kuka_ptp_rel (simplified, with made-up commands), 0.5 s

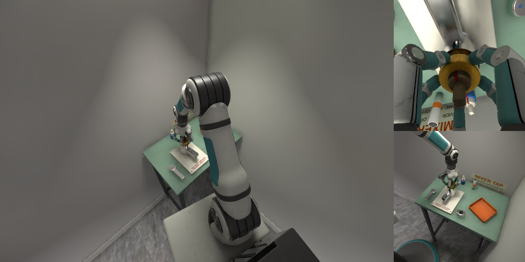R joints 4 34 105 0 42 -39, 585 -38 152, -1 0 -100, 81 58 -1, 53, tips 0 -34 146, 32 -10 146, 20 28 146, -21 28 146, -33 -11 146. Torso joints 982. Base. Head -26 47. Camera 14 151 887, 61 -30 -74, -44 -90 0

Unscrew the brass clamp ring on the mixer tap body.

PTP_REL {A1 -0.05, A2 -0.10, A3 0.13, A4 0.04, A5 -0.12, A6 -56.84}
GRIP(38.6)
